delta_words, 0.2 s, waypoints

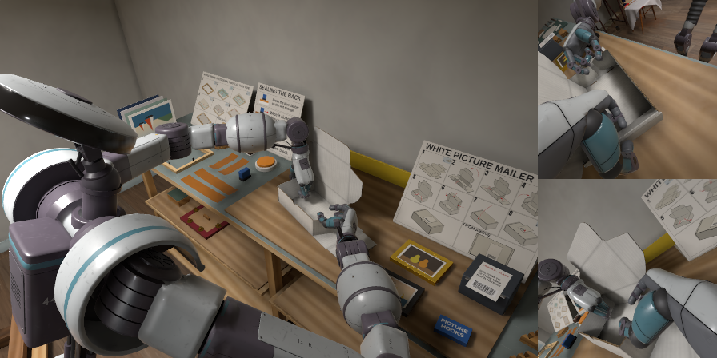R 117 858 1010, -62 28 74, 77 1 64, 11, tips 25 42 148, 22 99 150, 7 49 79. L 36 898 1217, -16 93 34, -40 -38 84, 15, tips 25 -33 132, 26 -82 134, 8 -55 85. Base. Camera 938, -5 57 82, 100 9 0

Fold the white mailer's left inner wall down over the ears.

R right 2 down 18 tipaway 0 open 1t482500498i500499500m500500500 L right 2 down 12 away 4 tipnear 1 close 14t500488497i501508498m500500499 B500500500
